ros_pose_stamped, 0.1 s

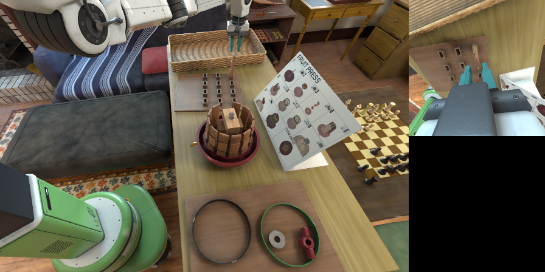R 963 207 194, 0 0 -100, 84 -54 0, 26. Base. Camera 330 -452 705, 32 48 -82, 82 -57 -1
pose: {position: {x: 0.9630, y: 0.2072, z: 0.1939}, orientation: {x: 0.877, y: 0.480, z: 0.001, w: 0.000}}
gripper: {position: 0.0257}
base: {forward: 0.0000, left: 0.0000, turn_left: 0.000}

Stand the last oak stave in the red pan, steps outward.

pose: {position: {x: 0.9629, y: 0.2083, z: 0.1825}, orientation: {x: 0.879, y: 0.476, z: 0.001, w: 0.000}}
base: {forward: 0.0000, left: 0.0002, turn_left: 0.000}
